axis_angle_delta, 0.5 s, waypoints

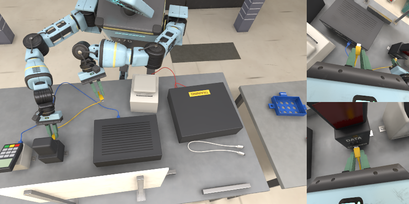R 729 -288 46, 61 19 -76, 28 -96 -2, 16. L 557 -69 223, 47 34 -82, 59 -81 0, 16. Base. Camera 1041 211 1012, -52 -3 -85, -13 99 5

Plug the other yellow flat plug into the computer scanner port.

right position: 1.7 0.5 0.0; gripper: 0.0
left position: 0.0 0.0 0.0; gripper: 0.0
